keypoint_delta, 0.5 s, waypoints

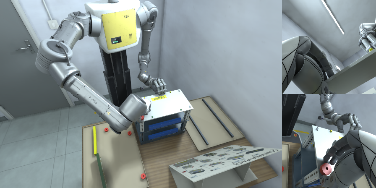R -12 594 436, 2 100 0, 31 -1 95, 33, tips 15 26 134, 26 75 136, 7 76 135, -11 43 68. L 101 600 597, 28 9 -96, -2 100 9, 25, tips 11 -2 133, 22 -42 120, 5 -43 116, -11 -41 116. Base. Camera 871, -2 71 71, 100 2 0

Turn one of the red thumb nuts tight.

R504502501554501508442501492t500500500i499500500m500500500r500500503 L501502499499497499499505500t500501500i500501500m500500500r499500496 B500500500
